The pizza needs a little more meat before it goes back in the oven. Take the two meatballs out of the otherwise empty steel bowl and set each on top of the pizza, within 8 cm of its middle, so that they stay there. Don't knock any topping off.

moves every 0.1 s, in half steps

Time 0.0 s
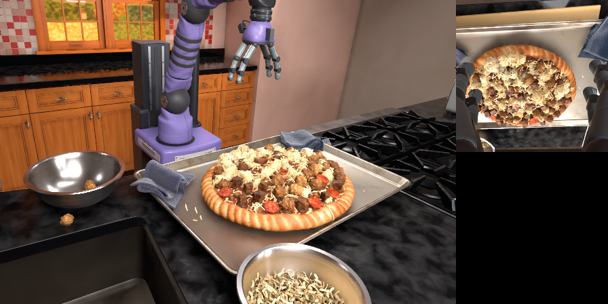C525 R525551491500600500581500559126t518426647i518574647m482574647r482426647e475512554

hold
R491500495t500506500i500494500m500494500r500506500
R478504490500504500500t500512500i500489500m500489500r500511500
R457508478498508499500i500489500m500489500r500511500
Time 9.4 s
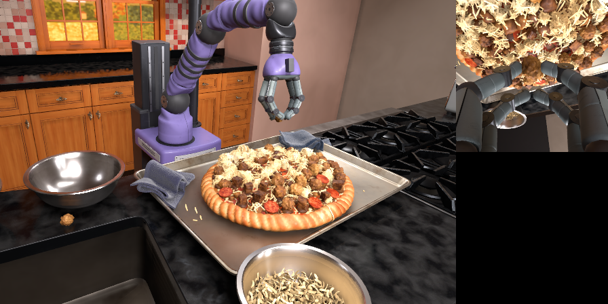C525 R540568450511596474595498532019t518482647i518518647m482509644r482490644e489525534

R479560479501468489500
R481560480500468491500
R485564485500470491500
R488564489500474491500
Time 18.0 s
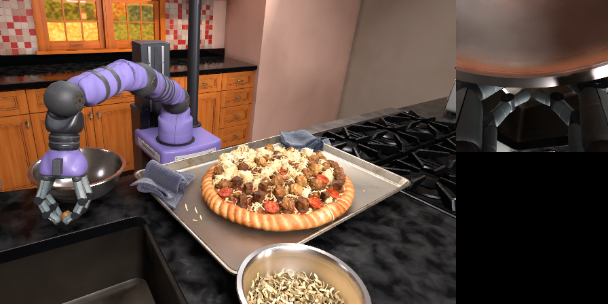C525 R420615398498596473599505513019t518483646i518518646m482510644r482490644e441560495

R517434510493500501500
R526422515495500502500
R537420520
R554422526503498499500
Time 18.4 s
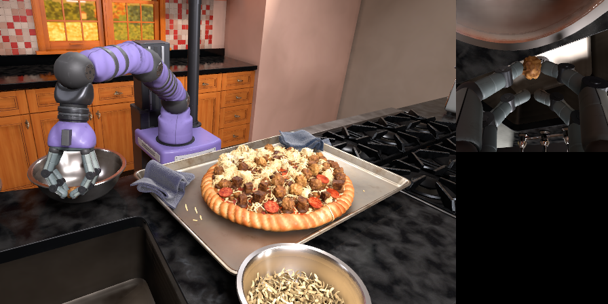C525 R426598401498595470599506512018t518484646i518518646m482510644r482490644e445550500

R569426529507498499500
R581434531
R589444533502498501500e557450534
R594452536
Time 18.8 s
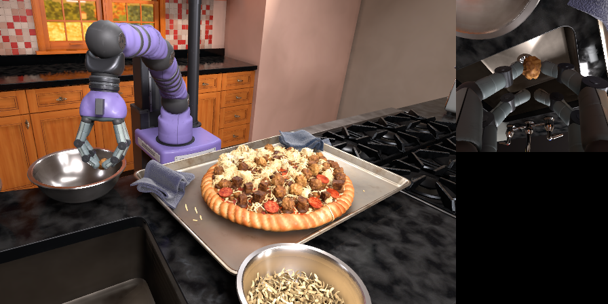C525 R443584408498596472599506514018t518484646i518517646m482510644r482490644e454541506

R595462534499498502500
R596468533499498502500
R600470535499498502500
R602476534499498502500
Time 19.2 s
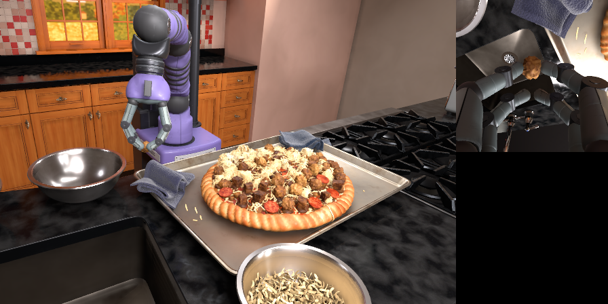C525 R464576415497596471599508515018t518484646i518517646m482510644r482490644e466532515

R602480534
R602484534499496502500
R603488532
R603490532497498501500
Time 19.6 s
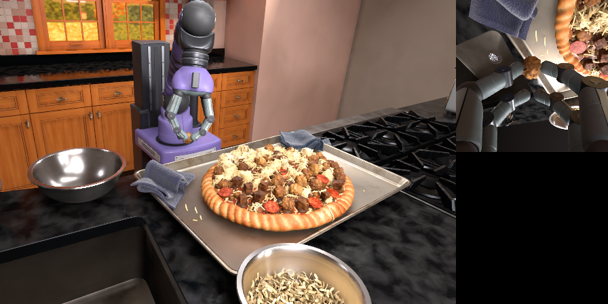C525 R487572423496596471598509517018t518484646i518517646m482510644r482490644e475528522

R603492532497498501500
R605494533
R603500532500498500500
R603504532499496502500
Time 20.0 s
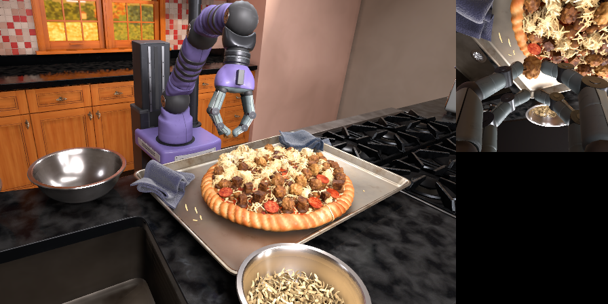C525 R507571429496595469598510518018t518484646i518517646m482510644r482490644e485529526

R602506534
R603510532497498501500
R603516532
R602524531
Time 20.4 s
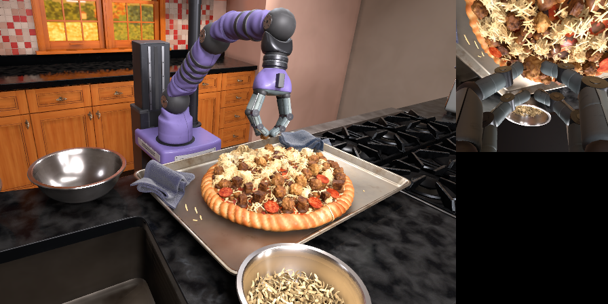C525 R533574437496595468597511520017t518484646i518517646m482510644r482490644e495532528

R597534531500498500500
R587546528e551530510
R572552524
R547556515
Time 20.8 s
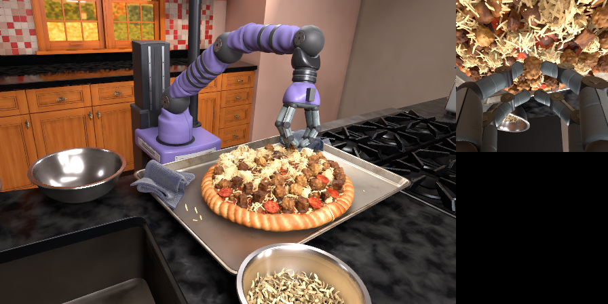C525 R552583443496594467597511521017t518484646i518517646m482510644r482490644e506539529

R526556507
R510544506
R503530504
R497512501
